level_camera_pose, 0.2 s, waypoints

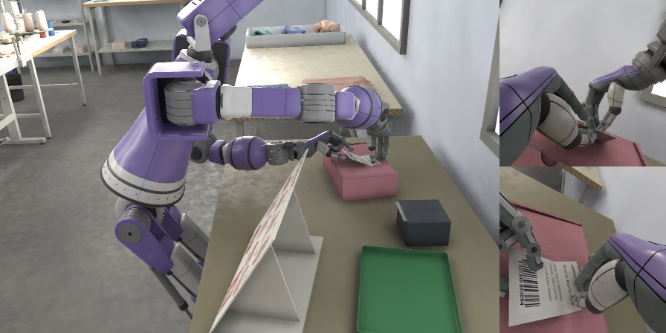R 360 684 1472, 1 100 0, 43 0 90, 9, tips 14 35 124, 21 59 125, 4 59 125, -13 60 121. L 274 663 1476, 85 34 -41, -53 53 -66, 8, tips 17 -30 125, 16 -61 125, 6 -44 74, -10 -40 66. Base. Camera 1579, -2 43 90, 100 5 0
R590671618501600500543500590009t500500500i500500500m500500500r500500500 L569666619585534459447553434008t500500500i500500500m500500500r500500500 B500500500

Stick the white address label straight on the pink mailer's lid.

R590673618501600500543500591011t502500501i500504502m500502501 L565666619585534460447553433007t502499500i500499500r500500499 B500500501
